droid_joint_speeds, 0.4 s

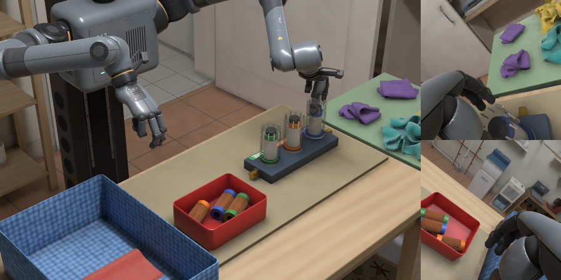R joints 73 88 -53 113 -100 73 -134, 537 -206 1078, 0 0 -100, 100 0 0, 48, tips 17 14 124, 26 79 125, 6 79 125, -13 40 66. L joints 105 61 -112 87 101 -103 157, 591 350 988, 0 0 -100, 50 -87 0, 67, tips 17 -5 124, 27 -88 125, 6 -88 125, -13 -41 66. Torso joints 611. Base. Camera 1738 -1019 1990, -64 54 -54, 65 76 -1

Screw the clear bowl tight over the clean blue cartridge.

[0.00, 0.00, 0.00, 0.00, 0.00, 0.00, 0.00, 0.50, 0.000, 0.000, 0.000, 0.000, 0.000, 0.000, 0.000, 0.000, 0.000, 0.000, 0.000, 0.000, -0.01, 0.00, 0.00, 0.02, -0.04, 0.03, -0.08, 0.40, 0.000, -0.013, 0.000, -0.001, 0.014, 0.000, 0.000, 0.014, 0.000, 0.000, 0.000, 0.000, 0.000, 0.000, 0.000, 0.000]
